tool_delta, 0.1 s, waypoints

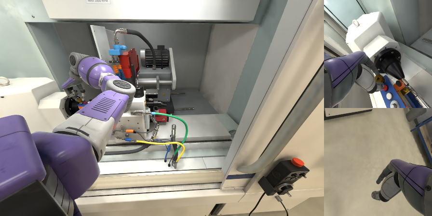R 329 816 -272, -32 88 -36, 90 39 16, 13, tips 14 27 125, 15 67 125, 6 43 74, -10 40 66. L -459 272 542, 1 100 0, 100 -1 -7, 11, tips 15 -29 124, 15 -66 125, 6 -43 68, -10 -40 60. Base. Head 37 31. Camera 1455, 0 52 85, 100 0 0

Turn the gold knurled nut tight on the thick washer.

R501499500500500500499t500501500i500499499m500500500r500500500 L500500500501499572489t501489497i502510497m500500496r500499496 B500500500 E497500
